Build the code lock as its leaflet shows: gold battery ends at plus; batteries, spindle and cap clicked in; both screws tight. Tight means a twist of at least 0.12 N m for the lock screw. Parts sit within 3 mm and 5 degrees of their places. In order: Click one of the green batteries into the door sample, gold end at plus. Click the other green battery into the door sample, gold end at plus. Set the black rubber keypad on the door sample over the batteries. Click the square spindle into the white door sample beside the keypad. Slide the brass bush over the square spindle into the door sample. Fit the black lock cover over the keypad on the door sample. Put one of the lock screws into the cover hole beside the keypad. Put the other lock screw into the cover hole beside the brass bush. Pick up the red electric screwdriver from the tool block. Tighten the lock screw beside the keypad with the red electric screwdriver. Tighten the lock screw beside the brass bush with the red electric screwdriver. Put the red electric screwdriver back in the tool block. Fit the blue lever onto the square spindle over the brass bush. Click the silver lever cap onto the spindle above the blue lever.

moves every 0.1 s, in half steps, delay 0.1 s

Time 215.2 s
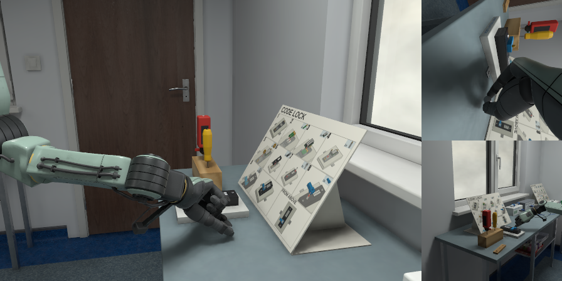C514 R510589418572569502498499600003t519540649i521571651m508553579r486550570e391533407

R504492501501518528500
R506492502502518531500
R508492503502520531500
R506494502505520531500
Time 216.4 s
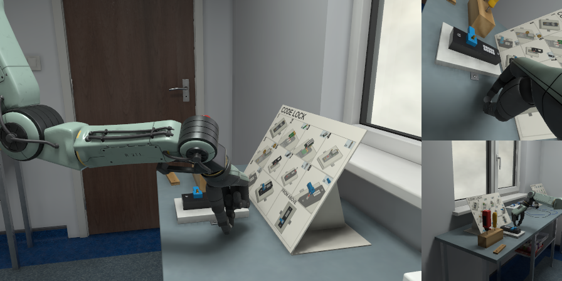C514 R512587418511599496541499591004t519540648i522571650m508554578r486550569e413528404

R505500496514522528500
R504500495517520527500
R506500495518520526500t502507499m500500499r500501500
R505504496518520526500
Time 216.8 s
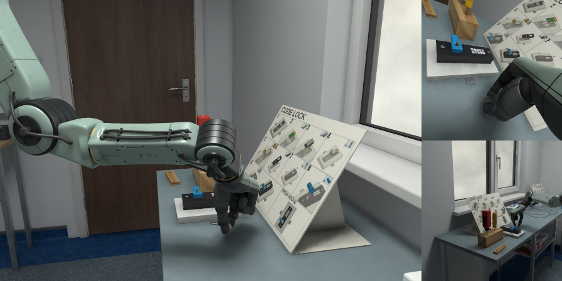C514 R512587418489599508556499583004t519540648i522571650m508554578r486550569e421525401

R505504496519520524500
R504504495521518523500
R503504492521518523500
R502506494517516520500
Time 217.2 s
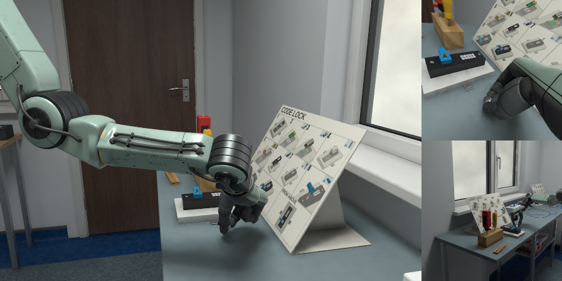C514 R512588418473593526567499574004t520540649i522571650m508554578r486551569e429521397

R502506497514514515500
R502506497512512511500
R501508498508508509500
R501510498
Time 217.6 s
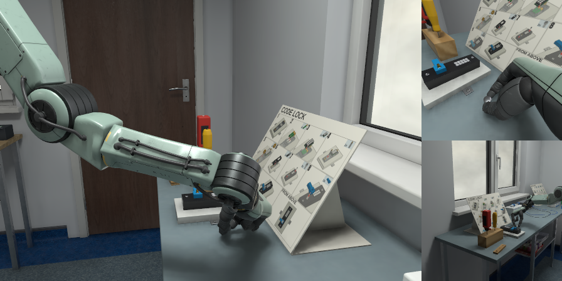C514 R512589417465585540575500566004t520540649i522571650m508554577r486551569e434517394

R500514500
hold
R500502500
hold
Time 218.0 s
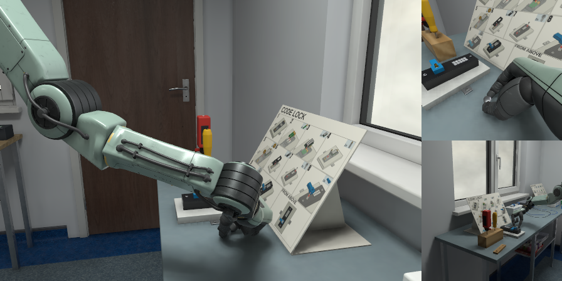C514 R513591417464583542576500565004t520540649i522571650m508554577r486551569e436516393

hold
Rt500503499i501497499
Rt499500500i500499500
Rt500499500i500501500
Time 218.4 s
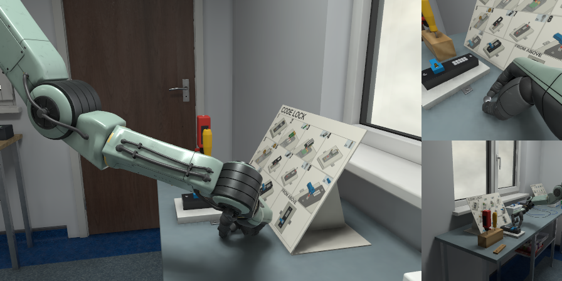C514 R513591417464584542576500565004t521540649i522571650m508554577r486551569e436516393

hold
Rt500498500
Rt500498500i500501500
Rt499494500i499505499m500500501
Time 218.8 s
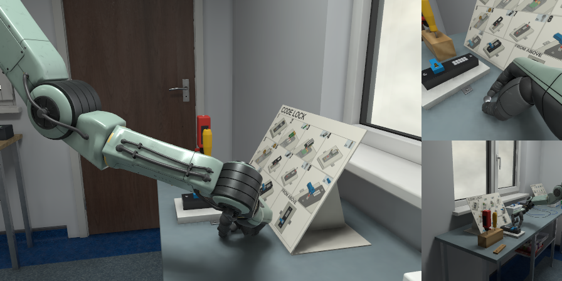C514 R513591417464584542576500565005t521539649i521573651m508554577r486551569e436516393

Rt499490500i499510499m500498504r500498505
Rt498489500i499507500m500498505r500498507
Rt498491499m500500503r500498508
Rm500498505r500499505
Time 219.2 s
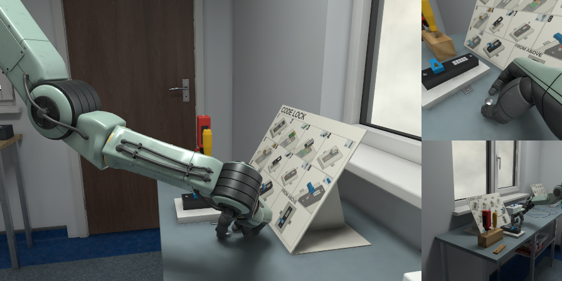C514 R512591417464584542576500565016t521531649i521581650m509552581r487549574e435516393

Rt498497500m500498505r500499503
Rt499500501m499501507r500500502
Ri500498499
Rt500505500i500494499m500502501r500500499
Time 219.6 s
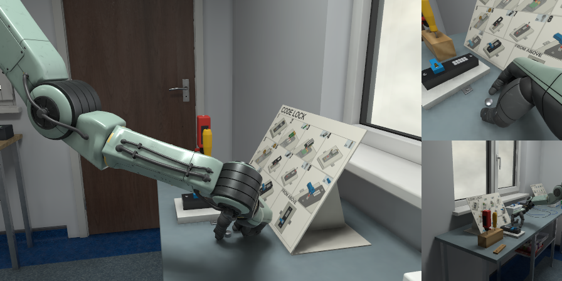C514 R513591417464584542576500565020t520527648i520581650m508550587r487548579e435516393

Rt500507499i500493499m500500496r500500496
Ri500495499
R499496502t499502500i499504500m500500502r500500502
R499486502m500500503
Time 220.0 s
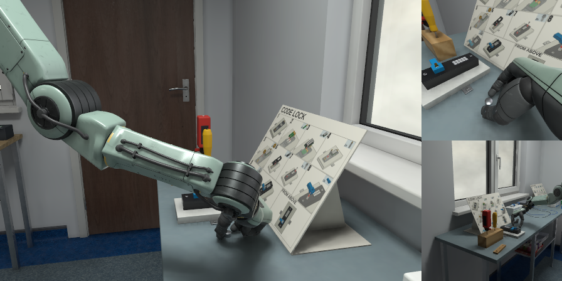C514 R512591417464584542576500565012t520532648i521575649m508552586r487548576e435516393

R500472500
R500460500m500500501
R500460500
R502470501
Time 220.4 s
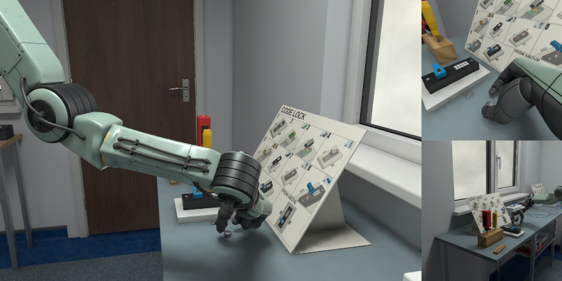C514 R512586417465584542576500565015t519532649i520580650m508552589r487548580e433518394

R500484503
R499494502
hold
hold
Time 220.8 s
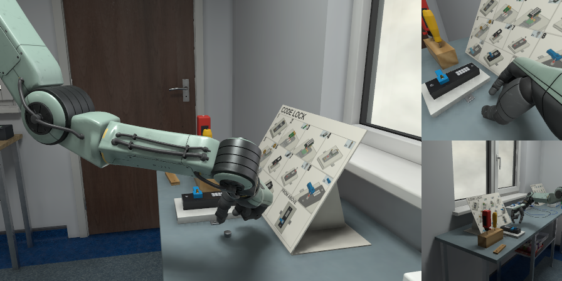C514 R512581417464584542576500565015t519532649i520580650m508552589r487548580e432518394

hold
Rt500495501i500505501
Rt500486502i499517502
Rt501471502i499529502
Rt500461498i499531499
Rt500470497i500528496
